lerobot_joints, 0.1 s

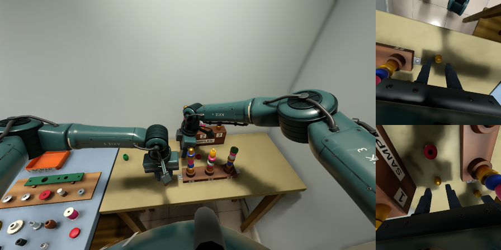R joints 90 -3 -120 60 -64 56 131, 507 72 832, -4 21 -98, -98 -22 0, 33. L joints 74 39 -96 113 -108 81 -91, 380 124 832, 0 0 -100, -21 98 0, 33. Torso joints 393. Base. Camera 113 9 1329, 75 8 -65, 11 -99 0
{"right_j1.pos": 90.3, "right_j2.pos": -3.0, "right_j3.pos": -119.9, "right_j4.pos": 59.7, "right_j5.pos": -63.6, "right_j6.pos": 56.1, "right_j7.pos": 131.5, "right_grip.pos": 30, "left_j1.pos": 73.8, "left_j2.pos": 38.6, "left_j3.pos": -95.6, "left_j4.pos": 113.3, "left_j5.pos": -108.1, "left_j6.pos": 80.9, "left_j7.pos": -90.9, "left_grip.pos": 30, "t1.pos": 392.6, "forward.pos": 0.0, "left.pos": 0.0, "turn_left.pos": 0.0}

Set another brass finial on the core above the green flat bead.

{"right_j1.pos": 89.4, "right_j2.pos": -3.3, "right_j3.pos": -120.2, "right_j4.pos": 58.9, "right_j5.pos": -63.8, "right_j6.pos": 55.7, "right_j7.pos": 131.0, "right_grip.pos": 30, "left_j1.pos": 73.8, "left_j2.pos": 38.6, "left_j3.pos": -95.6, "left_j4.pos": 113.3, "left_j5.pos": -108.0, "left_j6.pos": 81.0, "left_j7.pos": -90.9, "left_grip.pos": 30, "t1.pos": 392.5, "forward.pos": 0.1, "left.pos": 0.1, "turn_left.pos": 0.0}
